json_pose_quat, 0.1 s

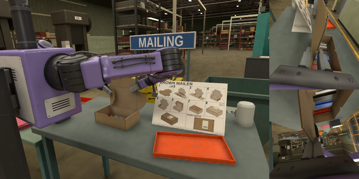R 547 -97 202, -4 86 -50, -100 -4 1, 6. L 539 72 165, -2 -87 -50, -100 2 1, 23. Base. Camera -247 -694 476, 78 57 -27, 58 -81 -4
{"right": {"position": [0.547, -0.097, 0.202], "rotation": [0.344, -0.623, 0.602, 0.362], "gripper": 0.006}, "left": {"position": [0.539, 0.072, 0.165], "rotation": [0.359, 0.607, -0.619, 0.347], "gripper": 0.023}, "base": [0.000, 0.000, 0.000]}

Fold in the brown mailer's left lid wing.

{"right": {"position": [0.546, -0.097, 0.202], "rotation": [0.345, -0.623, 0.602, 0.361], "gripper": 0.000}, "left": {"position": [0.540, 0.073, 0.165], "rotation": [0.358, 0.608, -0.617, 0.348], "gripper": 0.018}}
